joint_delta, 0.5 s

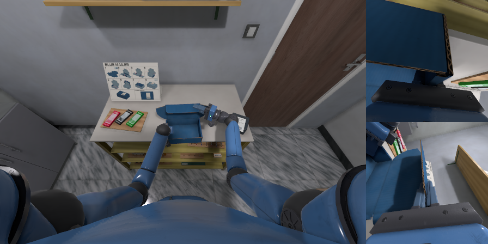R joints 7 17 77 89 -71 4, 636 -74 1024, 45 89 0, 0 0 100, 6. L joints -15 8 87 -11 -64 21, 593 113 827, 54 3 -84, -5 100 0, 13. Torso joints 713. Base. Head 0 55. Camera 101 0 1628, 57 0 -82, 0 -100 0

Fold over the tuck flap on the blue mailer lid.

R497524387619480224494 L501502495500503498495 B500500500 E500500
